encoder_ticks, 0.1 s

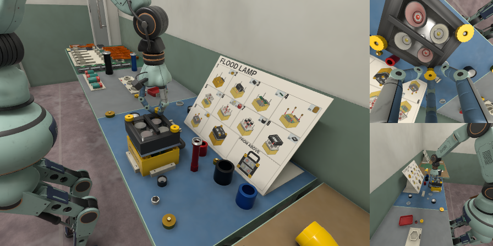R joints 38 21 108 9 43 -138, 363 -286 141, 4 -1 -100, -7 100 -1, 19, tips 0 -18 146, 13 6 145, -17 9 146. Torso joints 255. Base. Camera 124 -820 459, 46 71 -53, 85 -52 5
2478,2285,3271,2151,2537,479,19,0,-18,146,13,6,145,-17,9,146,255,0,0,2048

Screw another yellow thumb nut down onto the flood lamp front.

2470,2284,3273,2134,2533,815,4,0,-6,140,3,1,140,-3,-2,138,255,0,0,2048
